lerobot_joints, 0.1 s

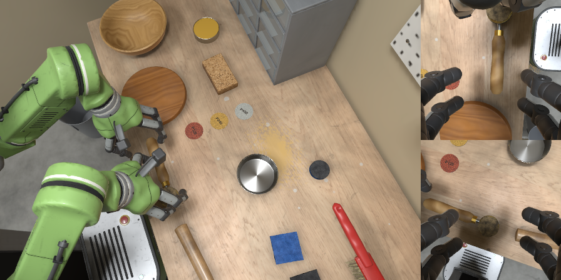R joints -29 -35 95 63 131 128 -128, 465 3 185, 33 13 -93, 35 -94 0, 68, tips 18 -42 146, 18 42 147, -18 42 147, -18 -42 147. L joints -4 -32 83 73 79 -157 78, 449 125 152, 12 -19 -98, -99 -1 -12, 63, tips 18 39 146, 18 -40 146, -18 -40 146, -18 40 146. Torso joints 769. Camera 549 -166 823, 6 33 -94, 93 -36 -7
{"right_j1.pos": -29.3, "right_j2.pos": -35.0, "right_j3.pos": 95.3, "right_j4.pos": 62.5, "right_j5.pos": 131.4, "right_j6.pos": 127.8, "right_j7.pos": -128.1, "right_grip.pos": 54, "right_thumb_x.pos": 18.4, "right_thumb_y.pos": -41.9, "right_thumb_z.pos": 146.4, "right_index_x.pos": 18.4, "right_index_y.pos": 41.9, "right_index_z.pos": 146.6, "right_middle_x.pos": -18.4, "right_middle_y.pos": 41.9, "right_middle_z.pos": 146.6, "right_ring_x.pos": -18.4, "right_ring_y.pos": -41.9, "right_ring_z.pos": 146.6, "left_j1.pos": -4.4, "left_j2.pos": -31.6, "left_j3.pos": 83.1, "left_j4.pos": 72.9, "left_j5.pos": 78.9, "left_j6.pos": -156.7, "left_j7.pos": 77.6, "left_grip.pos": 50, "left_thumb_x.pos": 18.4, "left_thumb_y.pos": 39.3, "left_thumb_z.pos": 146.2, "left_index_x.pos": 18.4, "left_index_y.pos": -39.7, "left_index_z.pos": 146.4, "left_middle_x.pos": -18.4, "left_middle_y.pos": -39.7, "left_middle_z.pos": 146.4, "left_ring_x.pos": -18.4, "left_ring_y.pos": 39.7, "left_ring_z.pos": 146.4, "t1.pos": 768.5}

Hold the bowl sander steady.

{"right_j1.pos": -29.2, "right_j2.pos": -34.9, "right_j3.pos": 95.4, "right_j4.pos": 62.5, "right_j5.pos": 131.2, "right_j6.pos": 128.1, "right_j7.pos": -128.2, "right_grip.pos": 54, "right_thumb_x.pos": 18.4, "right_thumb_y.pos": -42.2, "right_thumb_z.pos": 146.4, "right_index_x.pos": 18.4, "right_index_y.pos": 42.2, "right_index_z.pos": 146.6, "right_middle_x.pos": -18.4, "right_middle_y.pos": 42.3, "right_middle_z.pos": 146.6, "right_ring_x.pos": -18.4, "right_ring_y.pos": -42.2, "right_ring_z.pos": 146.6, "left_j1.pos": -4.4, "left_j2.pos": -31.5, "left_j3.pos": 83.1, "left_j4.pos": 72.9, "left_j5.pos": 79.2, "left_j6.pos": -157.1, "left_j7.pos": 77.9, "left_grip.pos": 50, "left_thumb_x.pos": 18.4, "left_thumb_y.pos": 39.6, "left_thumb_z.pos": 146.3, "left_index_x.pos": 18.4, "left_index_y.pos": -40.0, "left_index_z.pos": 146.4, "left_middle_x.pos": -18.4, "left_middle_y.pos": -40.0, "left_middle_z.pos": 146.4, "left_ring_x.pos": -18.4, "left_ring_y.pos": 40.0, "left_ring_z.pos": 146.4, "t1.pos": 740.2}
